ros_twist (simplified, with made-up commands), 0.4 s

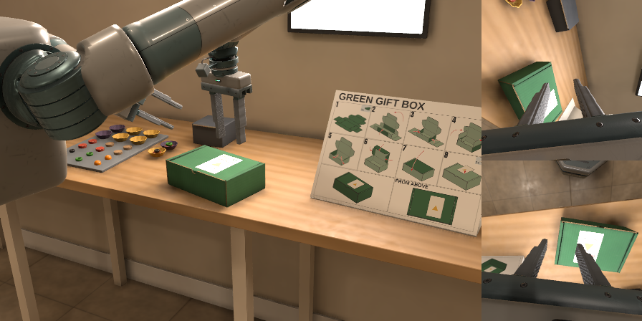R 596 -59 191, 8 1 -100, -3 100 0, 60. L 591 165 202, 81 -14 -57, 57 -1 82, 50. Base. Camera -304 -971 633, 66 65 -37, 69 -72 -3

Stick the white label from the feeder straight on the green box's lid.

finished: true
